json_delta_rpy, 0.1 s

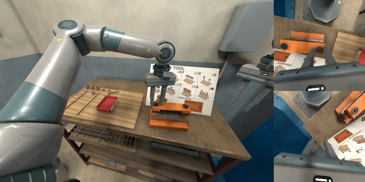R 590 -281 185, 0 0 -100, 63 77 0, 42. L 525 74 137, 1 0 -100, -48 88 0, 39. Base. Head 22 33. Camera 138 34 462, 77 31 -55, 37 -93 0

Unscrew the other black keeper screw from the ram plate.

{"left": {"position": {"x": -0.2, "y": -0.6, "z": 1.7}}}
